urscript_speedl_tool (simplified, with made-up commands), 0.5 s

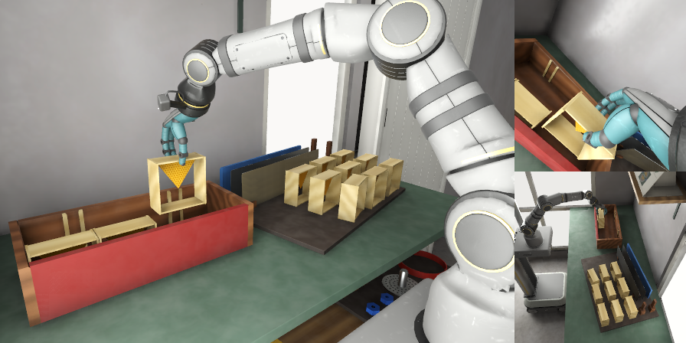R -163 186 684, 0 100 0, -62 0 79, 38, tips 13 13 104, 20 64 106, 6 64 105. Base. Camera 428, 1 30 95, 100 -2 0

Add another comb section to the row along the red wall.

speedl(in_tool([0.003, 0.000, 0.065, 0.00, -0.03, -0.05]), a=5)
rq_move(182)
set_thumb([0.000, 0.000, 0.000])
set_index([0.000, 0.000, 0.000])
set_middle([0.000, 0.000, 0.000])
set_base([0.000, 0.000, 0.000])
